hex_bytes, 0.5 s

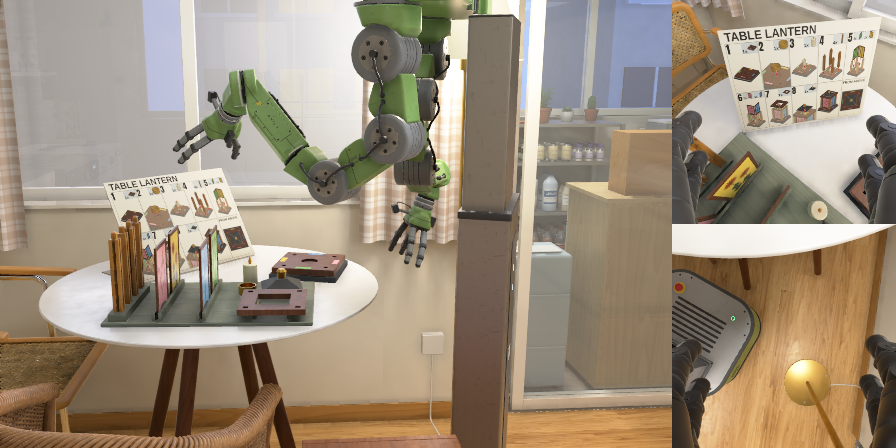R 201 527 2017, -34 94 -8, -23 0 97, 126, tips 18 -74 147, 18 74 147, -18 74 147, -18 -74 147. L -328 195 1785, -47 64 60, 79 0 62, 126, tips 18 74 147, 18 -74 147, -18 -74 147, -18 74 147. Base. Camera 1295, 0 21 98, 100 0 0

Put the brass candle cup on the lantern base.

8038038028008008000008008008008008008008008008008008008004B189C8AB91C7737033498007338048008EF8068008EF8068007108067FB7FD801
